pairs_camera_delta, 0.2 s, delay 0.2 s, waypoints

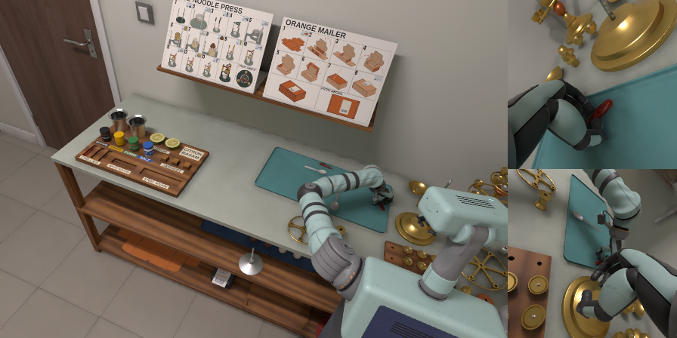R 620 218 1191, -8 71 69, -55 -61 57, 10, tips 14 24 91, 15 55 92, 5 37 63. L 542 156 1414, -9 71 70, -98 5 -18, 5, tips 15 -27 90, 15 -52 91, 5 -37 62. Base. Camera 1056, 9 -71 -70

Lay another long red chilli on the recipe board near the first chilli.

R: position x=+0 y=+0 z=+0 rotation rx=+0.0 ry=+0.1 rz=+0.2 grip=-1 thumb thumb_x=+0 thumb_y=+0 thumb_z=+0 middle middle_x=-1 middle_y=+0 middle_z=+0 | L: position x=+0 y=+0 z=+0 rotation rx=+0.1 ry=+0.4 rz=+0.4 grip=-3 thumb thumb_x=+0 thumb_y=-1 thumb_z=+0 index index_x=+1 index_y=+6 index_z=+0 middle middle_x=+0 middle_y=+0 middle_z=-1 | base forward=+0 left=+0 turn_left=+0.0
